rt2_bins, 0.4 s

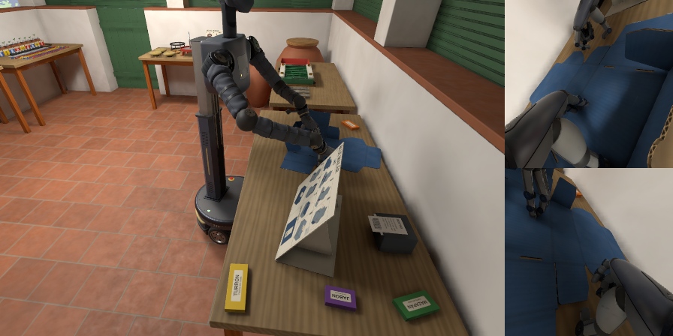R 631 -198 16, 6 9 -99, 61 79 11, 28, tips 16 17 107, 16 77 107, 7 43 74, -10 40 66, -21 39 59. L 499 29 16, 2 -1 -100, -84 55 -3, 96, tips 15 9 123, 21 -103 125, 4 -104 125, -12 -104 122, -28 -103 103. Base. Camera 666 -1380 780, -28 77 -57, 94 34 0

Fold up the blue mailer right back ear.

0 129 135 113 128 128 126 181 128 128 128 128 128 128 128 128 128 128 128 128 128 128 128 128 128 128 128 128 128 5 128 128 128 128 128 128 128 128 128 128 128 128 128 128 128 128 128 128
